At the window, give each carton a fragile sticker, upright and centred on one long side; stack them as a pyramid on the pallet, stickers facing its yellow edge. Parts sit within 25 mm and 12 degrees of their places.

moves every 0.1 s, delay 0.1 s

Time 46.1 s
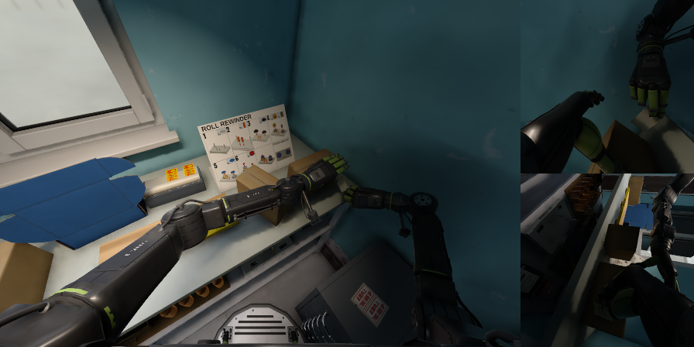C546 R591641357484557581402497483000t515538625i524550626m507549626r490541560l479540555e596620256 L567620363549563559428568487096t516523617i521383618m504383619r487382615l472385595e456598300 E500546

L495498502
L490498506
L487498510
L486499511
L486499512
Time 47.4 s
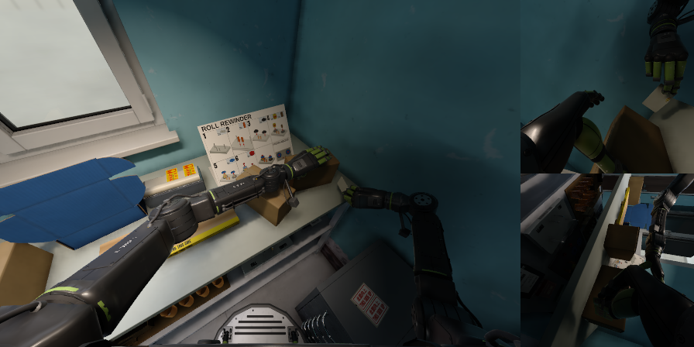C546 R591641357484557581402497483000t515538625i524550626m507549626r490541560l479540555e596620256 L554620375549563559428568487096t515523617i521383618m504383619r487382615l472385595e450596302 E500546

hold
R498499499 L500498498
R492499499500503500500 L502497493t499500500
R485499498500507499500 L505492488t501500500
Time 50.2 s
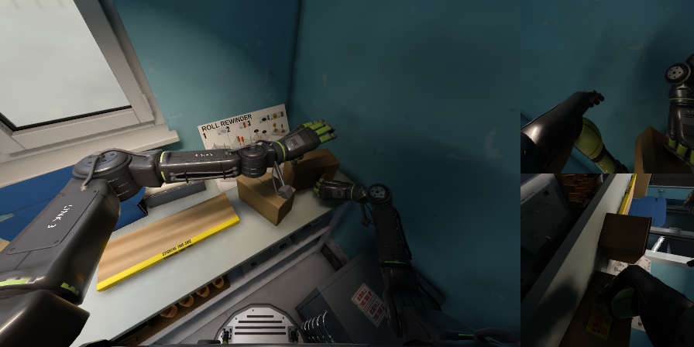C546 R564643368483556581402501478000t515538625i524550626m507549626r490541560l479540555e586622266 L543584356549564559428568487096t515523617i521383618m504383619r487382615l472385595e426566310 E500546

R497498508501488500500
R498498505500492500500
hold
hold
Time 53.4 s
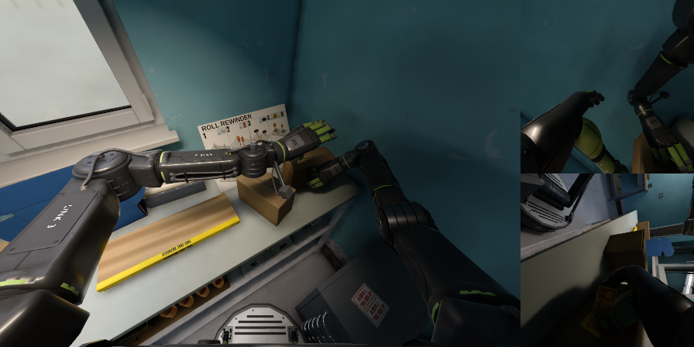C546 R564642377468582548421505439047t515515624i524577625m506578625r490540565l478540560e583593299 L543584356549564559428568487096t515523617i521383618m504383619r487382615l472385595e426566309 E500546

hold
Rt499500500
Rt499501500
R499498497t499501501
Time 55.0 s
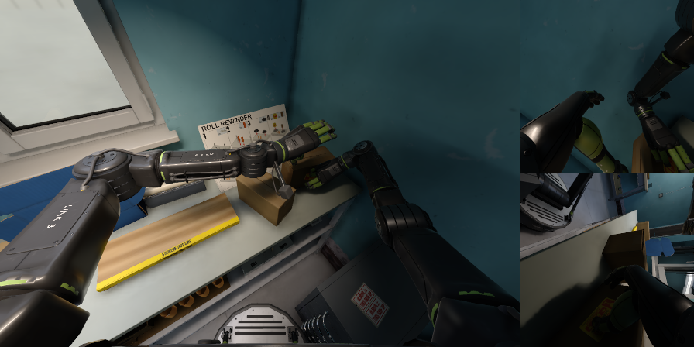C546 R562642377468582548421505439065t516506624i524586625m506586625r490540566l478540560e583594299 L543584356549564559428568487096t515523617i521383618m504383619r487382615l472385595e426566309 E500546

hold
Rt499501500
R498498497 L499498498
R494498494 L499493498
R491498488t500501500 L499486499
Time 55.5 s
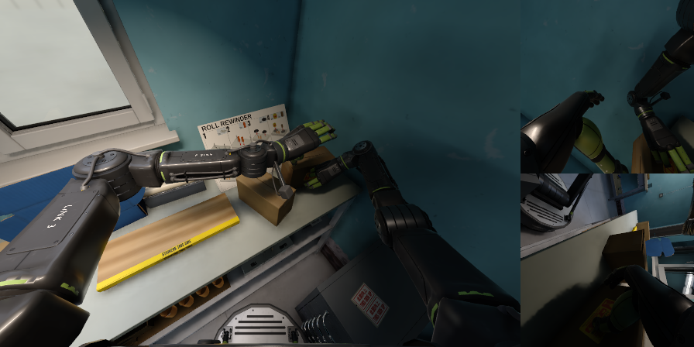C546 R562642377468581548421505439064t515507624i524586625m506586625r490540566l478540560e583594298 L543584356549564559428568487096t515523617i521383618m504383619r487382615l472385595e426566309 E500546

R495498475500501500500 L499475499
R501496465499502502500 L499468499
R503490468495506506500 L499471498
R501485478491509509500 L499481498
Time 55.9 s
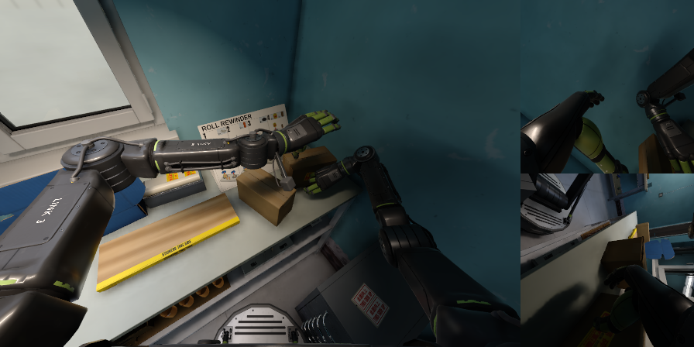C546 R560642367469582548420505440063t514507624i524586625m506586625r490540566l478540560e587605288 L543575356549563559428568487096t515523617i521383618m504383619r487382615l472385595e426557310 E500546

R498483487490511510500 L498491500
R496483492490512510500
R496483494490512510500 L498499500
R497483494490511510500
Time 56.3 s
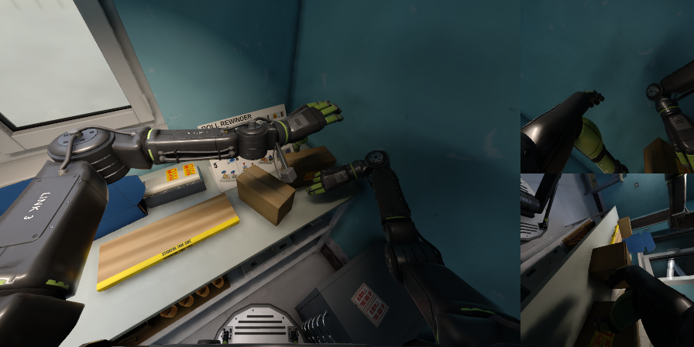C546 R560635361464583542411483457063t514507624i524586625m506586625r490540566l478540560e589610282 L542570356549564559428568487096t515523617i521383618m504383619r487382615l472385595e426553310 E500546

R497483493490511511500
R497483493490512511500
R497483494490512510500
R496483494490512510500
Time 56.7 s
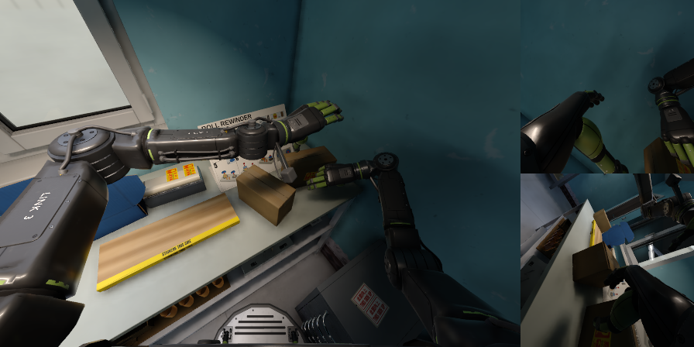C546 R559628358457583536410464476063t514507624i524586625m506586625r490540566l478540560e588613279 L543570356549564559428568487096t515523617i521383618m504383619r487382615l472385595e426553310 E500546

R496482493491511510500
R497483493490511510500
R497483493490512510500
R497483493490512510500
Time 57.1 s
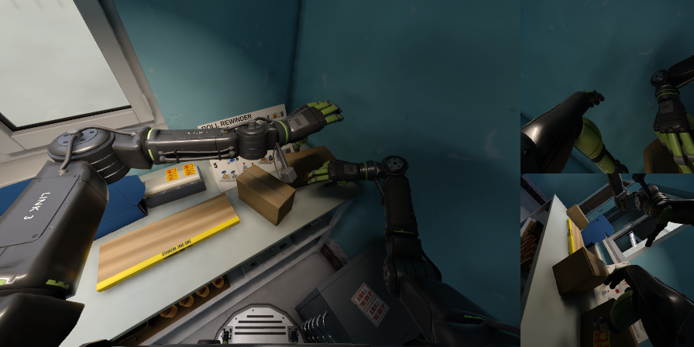C546 R557621355451581532414449498063t514507624i524586625m506586625r490540566l478540560e587616275 L543570356549564559428568487096t515523617i521383618m504383619r487382615l472385595e426553310 E500546

R497483493491512511500
R496483493491511511500e490509491
R496484493490511510500
R497484493490512510500
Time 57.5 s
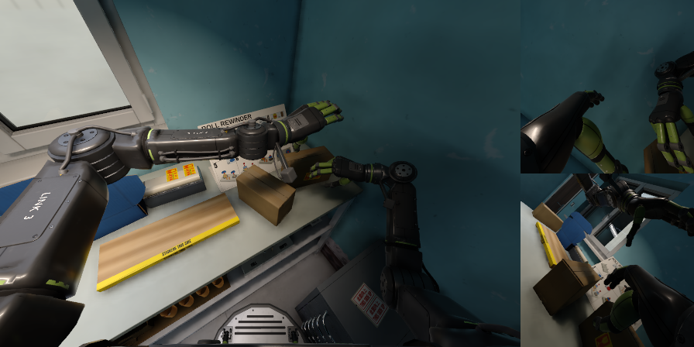C546 R556615353445578530423438518063t514507624i524586625m506586625r490540566l478540560e585620271 L542570356549564559428568487096t515523617i521383618m504383619r487382615l472385595e426553310 E500546

R497484493490512510500
R497483493490511510500
R496483493490511511500
R496483493490512510500
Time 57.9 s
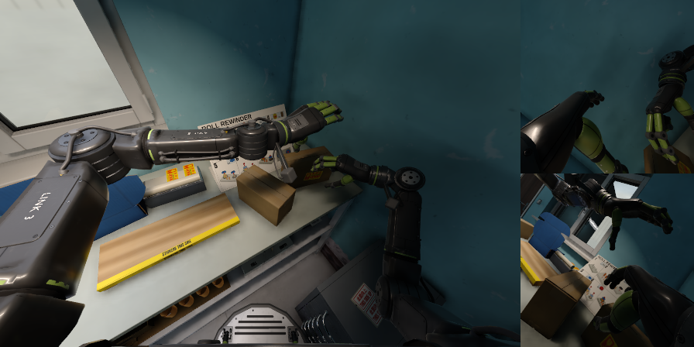C546 R555608351439573529438432540063t514507624i524586625m506586625r490540566l478540560e582623266 L543570356549564559428568487096t515523617i521383618m504383619r487382615l472385595e426553310 E500546

R497484493490512510500
R497483493491511510500
R496484492490511510500
R496483492490512510500
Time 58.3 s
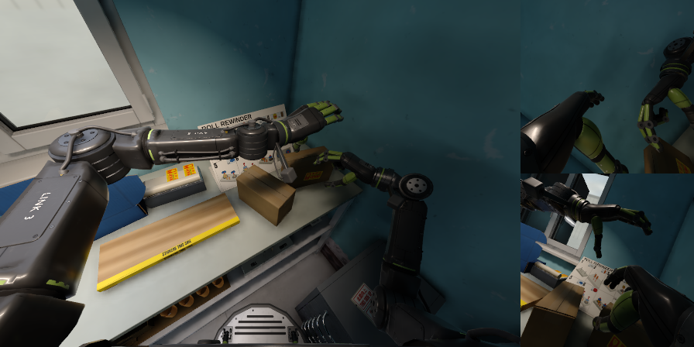C546 R554601348433568530458432560063t514507624i524586625m506586625r490540566l478540560e579626262 L543570356549564559428568487096t515523617i521383618m504383619r487382615l472385595e426553311 E500546

R497484492490512511500e495505490
R497483493490512511500e501503489
R496483493490511510500e500503491
R496483492490511510500e496503494
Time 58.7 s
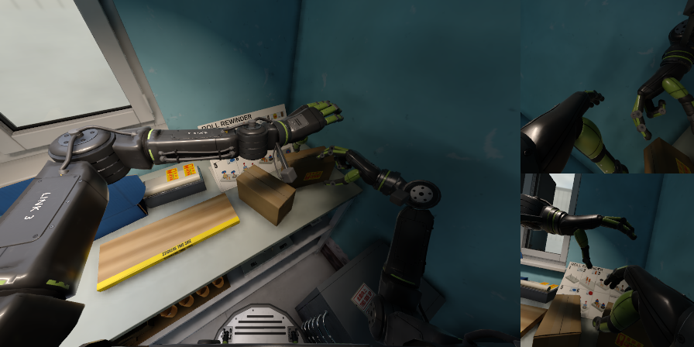C546 R552593345428561534483438577063t514507624i524586625m506586625r490540566l478540560e577628256 L543570356549564559428568487096t515523617i521383618m504383619r487382615l472385595e426553311 E500546

R496485493491511510500e499502493
R497486494492510509500e505501493
R497489494493508507500e504500497
R497491495494506505500
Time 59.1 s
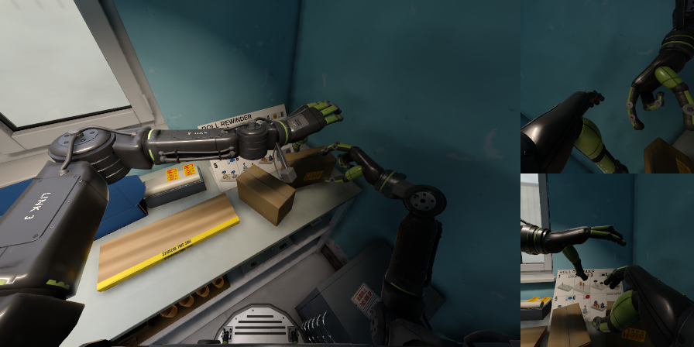C546 R551587343426555538504447585063t514507624i524586625m506586625r490540566l478540560e577629254 L543570357549564559428568487096t515523617i521383618m504383619r487382615l472385595e426553311 E500546

R498494497497503503500
hold
R499499499
hold
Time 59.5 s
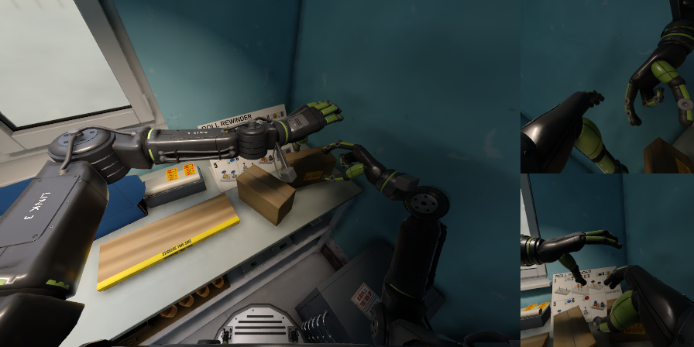C546 R551585342425554538509451587063t514507624i524586625m506586625r490540566l478540560e577629254 L543570357549564559428568487096t515523617i521383618m504383619r487382615l472385595e426553311 E500546

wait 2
B500500501
B500501507
B500501515
B500502523
B500503531
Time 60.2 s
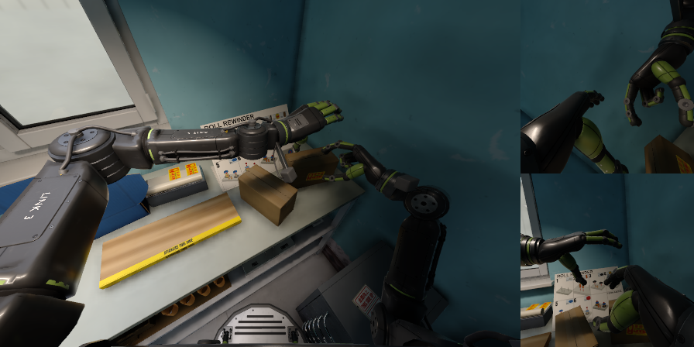C546 R551585342425554538509451587063t514507624i524586625m506586625r490540566l478540560e576629255 L542570357549564559428568487096t515523617i521383618m504383619r487382615l472385595e425553310 E500546

B500504538
B500504545
B501504552
B501505559
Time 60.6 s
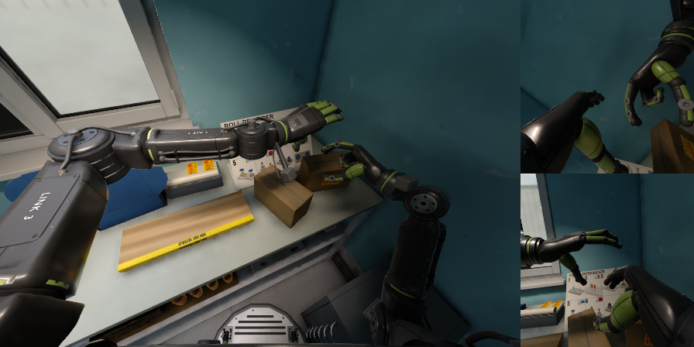C546 R551585342425554538509451587063t514507624i524586625m506586625r490540566l478540560e576629256 L542570357549564559428568487096t515523617i521383618m504383619r487382615l472385595e424553309 E500546

B500505563
B500506568
B500506572
B500507577
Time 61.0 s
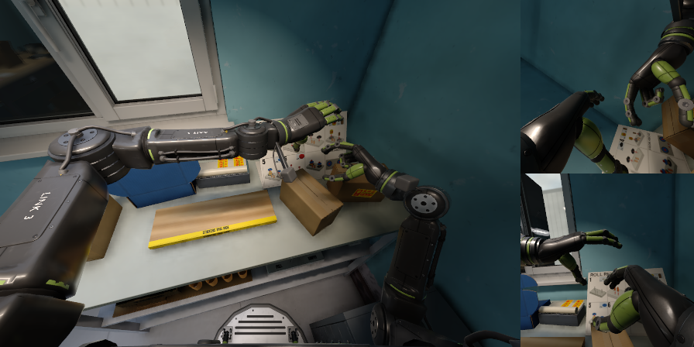C546 R551585342425554538509451587063t514507624i524586625m506586625r490540566l478540560e577629254 L542570356549564559428568487096t515523617i521383618m504383619r487382615l472385595e426553310 E500546

B500507580
B500507581
B500507584
B501507585
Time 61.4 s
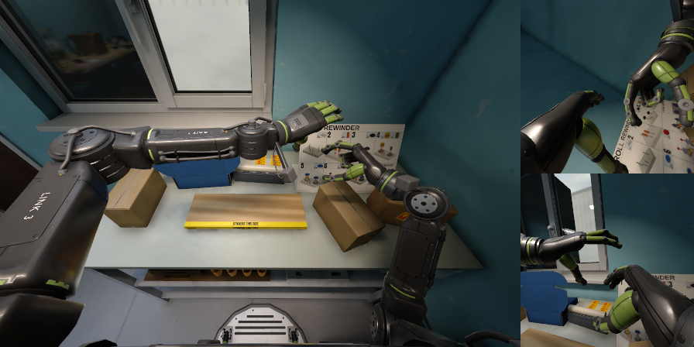C546 R551585342425554538509451587063t514507624i524586625m506586625r490540566l478540560e575629256 L543570356549564559428568487096t515523617i521383618m504383619r487382615l472385595e423553308 E500546

B501507584
B500507583
B500508582
B500507580
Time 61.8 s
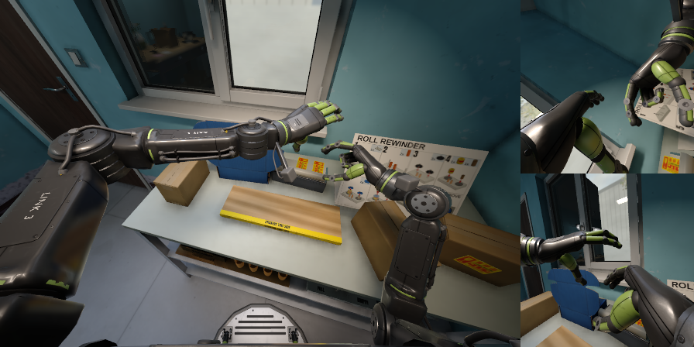C546 R551585342425554538509451587063t514507624i524586625m506586625r490540566l478540560e577629253 L543570356549564559428568487096t515523617i521383618m504383619r487382615l472385595e426553310 E500546

B500507575
B500506572
B500506567
B500505563
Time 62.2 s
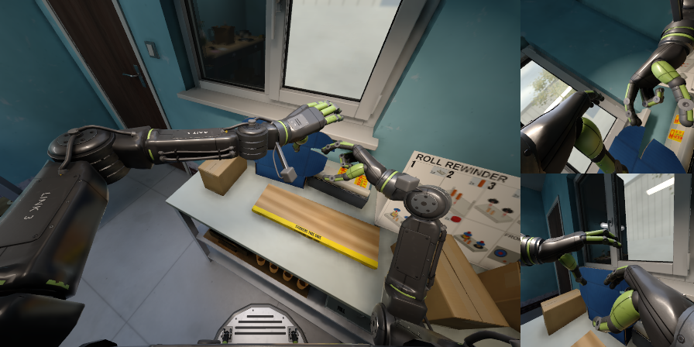C546 R551585342425554538509451587063t514507624i524586625m506586625r490540566l478540560e576629256 L543570356549563559428568487096t515523617i521383618m504383619r487382615l472385595e424553309 E500546

B501505557
B501504551
B500504544
B500503537
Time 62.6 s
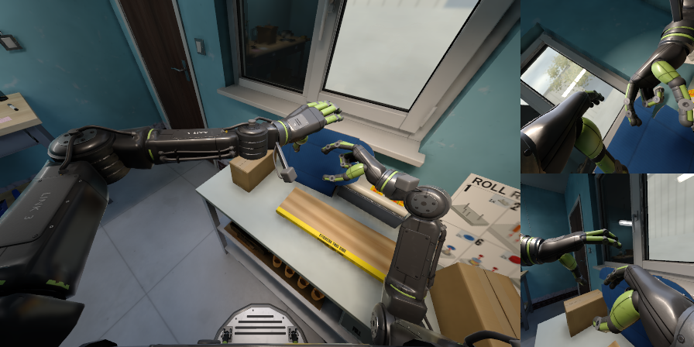C546 R551585342425554538509451587063t514507624i524586625m506586625r490540566l478540560e576629255 L543570357549564559428568487096t515523617i521383618m504383619r487382615l472385595e425553309 E500546

B500503530
B500502522
B500501513
B500500506
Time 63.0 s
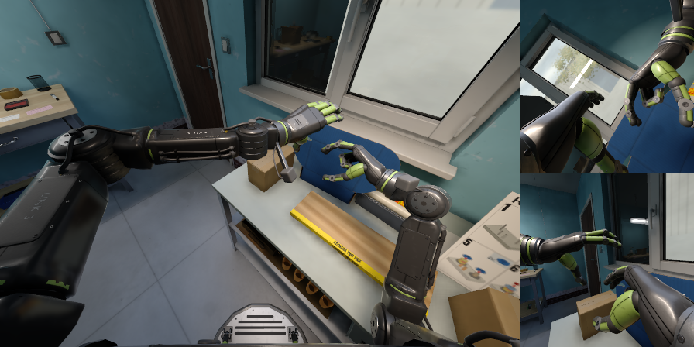C546 R551585342425554538509451587063t514507624i524586625m506586625r490540566l478540560e577629254 L543570356549563559428568487096t515523617i521383618m504383619r487382615l472385595e426553311 E500546

hold
hold
hold
hold
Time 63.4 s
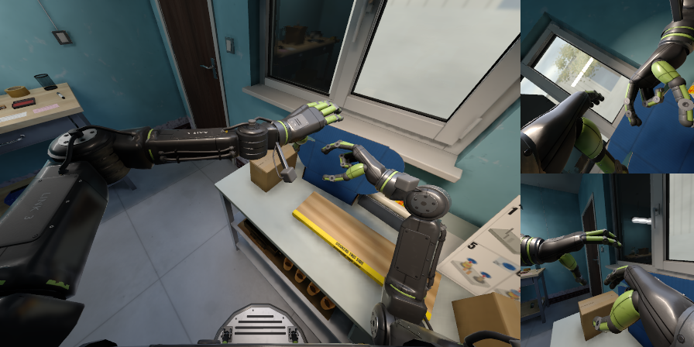C546 R551585342425554538509451587063t514507624i524586625m506586625r490540566l478540560e577629254 L543570357549564559428568487096t515523617i521383618m504383619r487382615l472385595e426553311 E500546

R503498495498502499500t501504500i500495500m500495500
R508497490495503498500t501505500
R515495483490505496500i500495500m500495500
R521495479487507495500t500504500i500497500m500497500
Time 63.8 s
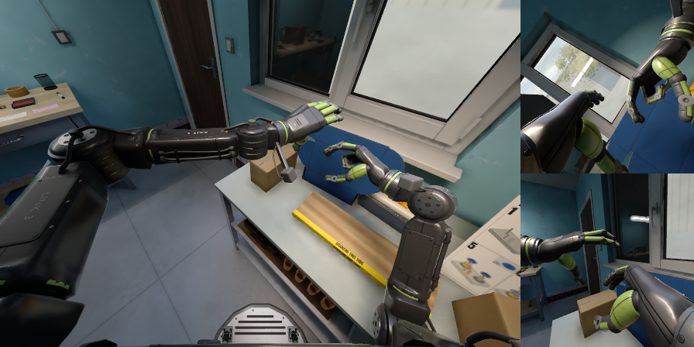C546 R553585340427556538511454588057t515510624i524582625m506582625r490540566l478540560e579629253 L543570357549564559428568487096t515523617i521383618m504383619r487382615l472385595e426553311 E500546

R525496478485509494500t500504500l501500499
R527497478485509494500t500502500l501499500
R528499480485509494500t500503500i500498500m500498500l500500499
R529502482485508494500t499500500i501500500m501500500l500500501
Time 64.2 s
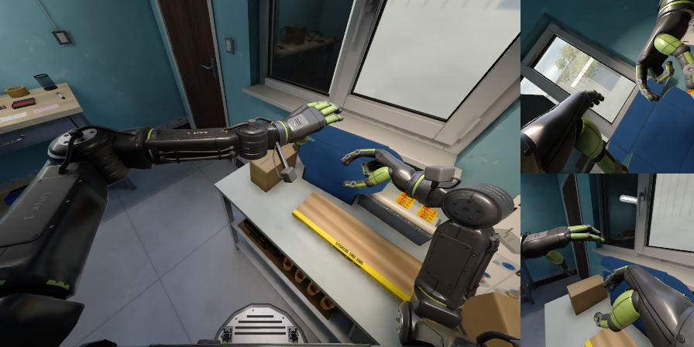C546 R564584332436569534519472594050t515515624i524579625m506579625r490540566l479539559e591624254 L543570357549564559428568487096t515523617i521383618m504383619r487382615l472385595e426553311 E500546

R531504484484508495500t499500500i500501500e536479493
R534506485484509495500t500499500i500501500m500501500e544473482
R537510487484509494500e543470476
R538513490485508494500e538469475
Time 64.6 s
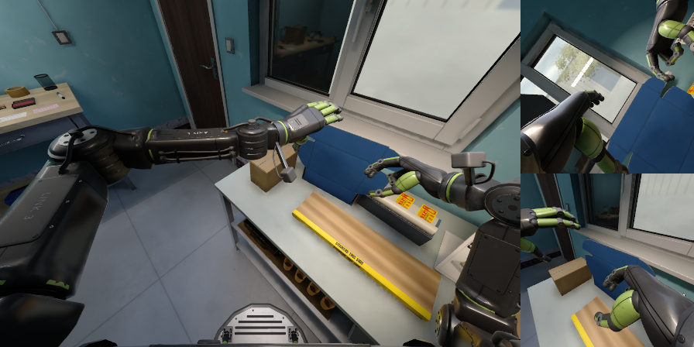C546 R580587324447582523532494594049t515515624i524579625m507579625r490540566l479539560e611612247 L542570357549564559428568487096t515523617i521383618m504383619r487382615l472385595e426553311 E500546

R540516494485508495500e528474481
R542519498485509495500
R545521502486508495500
R545523504486508495500
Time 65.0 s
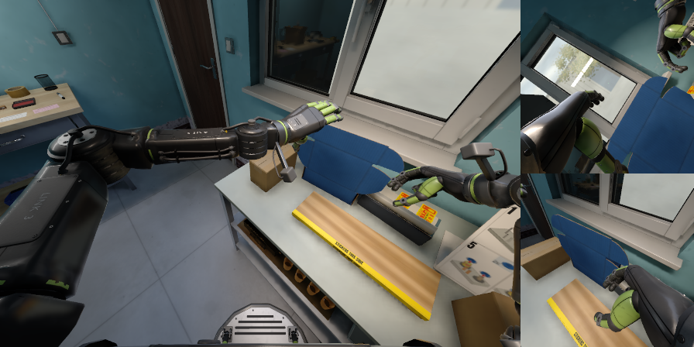C546 R596594322454588512543510590050t515515624i524579625m506579625r490540566l479539560e618604242 L542570357549564559428568487096t515523617i521383618m504383619r487382615l472385595e425553311 E500546

R545524507487508495500
R544524509488507495500
R544524510489507495500
R543524511490506495500
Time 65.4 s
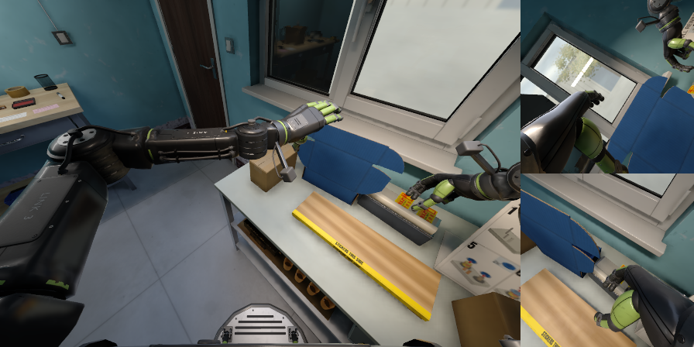C546 R616604324460592498553524581050t515515624i524579625m506579625r490540566l479539560e623598242 L542570357549564559428568487096t515523617i521383618m504383619r487382615l472385595e425553311 E500546

R543524513491506495500
R543524515491506496500
R542524515491506496500
R541523516491506495500
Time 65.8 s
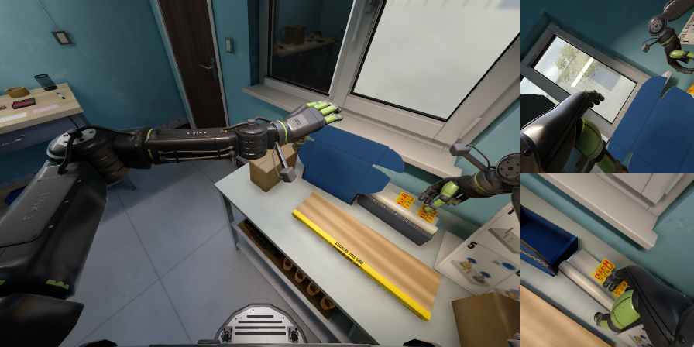C546 R635615330465593488562533571050t515515624i524579625m506579625r490540566l479539560e626591247 L542570357549564559428568487096t515523617i521383618m504383619r487382615l472385595e425553311 E500546

R541523517492506495500
R538522517493505496500
R529517514495503497500
R518510510497502497500
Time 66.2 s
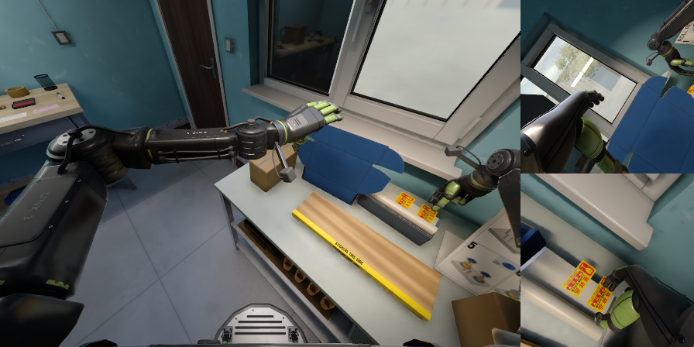C546 R656627336468592477570539560050t515515624i524579625m506579625r490540566l479539560e623586265 L542570357549564559428568487096t515523617i521383618m504383619r487382615l472385595e425553310 E500546

R508503505
R500500501500500498500
R498498500500500499500
hold
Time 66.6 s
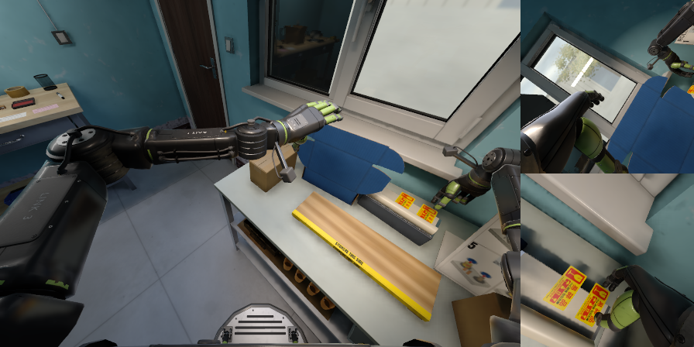C546 R659629338470592475572539558050t515515624i524579625m506579625r490540566l479539560e622585268 L542570356549564559428568487096t515523617i521383618m504383619r487382615l472385595e425553310 E500546

hold
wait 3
R498498499
hold
hold
